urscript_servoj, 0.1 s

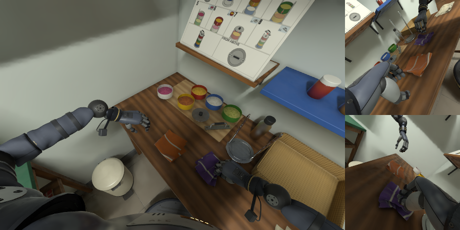R joints -23 57 -27 121 -116 15 146, 321 -170 50, 22 28 -94, 57 74 35, 0, tips 14 43 123, 22 52 126, 4 51 125, -13 52 122, -28 54 110. L joints 25 59 -44 102 98 -51 -57, 458 218 113, 6 -17 -98, -29 94 -18, 40, tips 15 -20 125, 21 -75 125, 4 -75 125, -13 -75 122, -28 -77 109. Torso joints 792. Base. Head 8 52. Camera 125 10 696, 61 9 -79, 14 -99 0
servoj([-0.3989, 1.0035, -0.4652, 2.1201, -2.0283, 0.2623, 2.5422]) # right
rq_move(255) # right
set_thumb([0.014, 0.043, 0.123]) # right
set_index([0.022, 0.052, 0.126]) # right
set_middle([0.004, 0.051, 0.125]) # right
set_ring([-0.013, 0.052, 0.122]) # right
set_little([-0.028, 0.054, 0.110]) # right
servoj([0.4446, 1.0295, -0.7611, 1.7759, 1.7131, -0.8830, -1.0025]) # left
rq_move(149) # left
set_thumb([0.015, -0.020, 0.125]) # left
set_index([0.021, -0.075, 0.125]) # left
set_middle([0.004, -0.075, 0.125]) # left
set_ring([-0.013, -0.075, 0.122]) # left
set_little([-0.028, -0.077, 0.109]) # left
set_torso([0.792])
set_base([0.000, 0.000, 0.0000])
set_head([0.1403, 0.9079])

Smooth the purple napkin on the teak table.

servoj([-0.4094, 0.9183, -0.3873, 2.1497, -2.1544, 0.4168, 2.6405]) # right
rq_move(216) # right
set_thumb([0.014, 0.032, 0.124]) # right
set_index([0.022, 0.062, 0.126]) # right
set_middle([0.004, 0.060, 0.126]) # right
set_ring([-0.012, 0.060, 0.121]) # right
set_little([-0.028, 0.063, 0.110]) # right
servoj([0.4457, 1.0282, -0.7616, 1.7744, 1.7125, -0.8838, -1.0023]) # left
rq_move(148) # left
set_base([0.000, 0.000, 0.0003])
set_head([0.1423, 0.9080])
